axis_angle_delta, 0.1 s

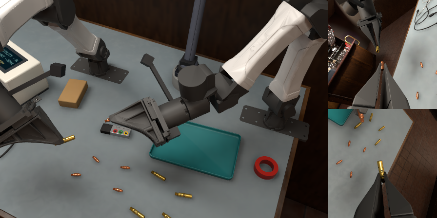R 469 -127 211, 14 62 -77, 64 54 55, 8. L 378 -46 215, 70 -69 -17, -42 -21 -89, 6. Camera 740 209 736, -61 -24 -75, -38 93 1

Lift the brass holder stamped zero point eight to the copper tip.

right position: -2.9 1.4 0.1; rotation: 0.05 1.00 0.09 3.0; gripper: 0.0
left position: 0.0 0.0 0.0; gripper: 0.0
